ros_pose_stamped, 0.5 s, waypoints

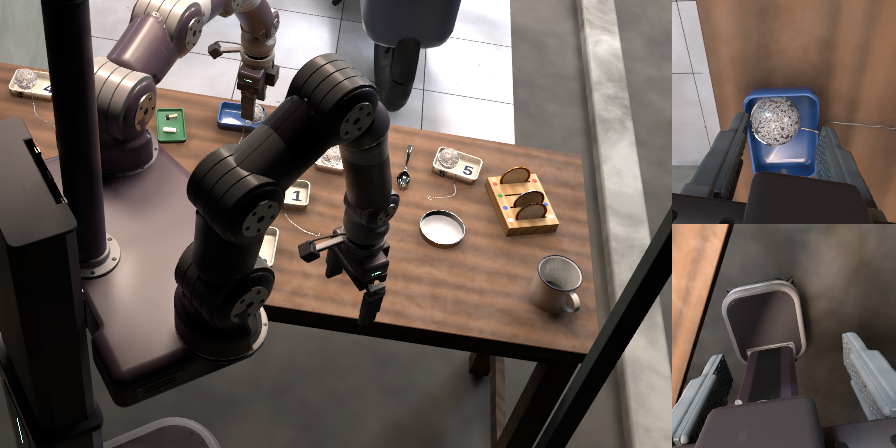R 318 -146 1035, 0 0 -100, 0 -100 0, 94. L 476 480 861, 1 1 -100, -74 -68 -2, 57. Base. Camera -331 -893 2302, 41 52 -75, 86 -50 12
right_pose: {position: {x: 0.3180, y: -0.1463, z: 1.0345}, orientation: {x: 1.000, y: 0.000, z: -0.001, w: 0.001}}
right_gripper: {position: 0.0940}
left_pose: {position: {x: 0.4761, y: 0.4800, z: 0.8608}, orientation: {x: -0.915, y: 0.403, z: -0.004, w: 0.008}}
left_gripper: {position: 0.0573}
base: {forward: 0.0000, left: 0.0000, turn_left: 0.000}

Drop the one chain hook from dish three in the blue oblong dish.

right_pose: {position: {x: 0.3179, y: -0.1467, z: 1.0345}, orientation: {x: 1.000, y: 0.000, z: -0.001, w: 0.000}}
left_pose: {position: {x: 0.4528, y: 0.4577, z: 0.8712}, orientation: {x: -0.980, y: 0.198, z: 0.000, w: 0.005}}
